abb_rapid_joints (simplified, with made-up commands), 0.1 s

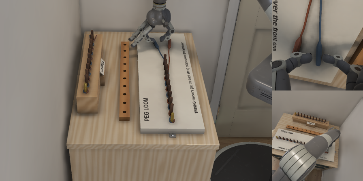R joints -7 38 3 88 -19 63 -63, 661 90 857, 0 0 -100, 57 82 0, 23, tips 0 -25 158, 30 125 157, 0 22 160, -30 121 161. Torso joints 668. Base. Camera -327 1425 1862, 50 -60 -62, -76 -65 2
MoveAbsJ [-6.6,37.9,2.7,88.4,-19.2,63.1,-62.6], v10, fine, tool0;
g_MoveTo 23.4;
Set_thumb [0.0,-24.9,158.3];
Set_index [30.3,124.8,156.8];
Set_middle [0.0,21.8,160.5];
Set_ring [-30.3,120.8,160.5];
Set_torso [667.7];
Set_base [0.0,0.0,0.0];

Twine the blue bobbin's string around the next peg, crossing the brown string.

MoveAbsJ [-6.9,40.0,2.8,88.3,-18.7,60.7,-61.4], v200, fine, tool0;
g_MoveTo 16.0;
Set_thumb [0.0,-20.9,158.3];
Set_middle [0.0,16.8,160.5];
Set_ring [-30.3,124.2,157.1];
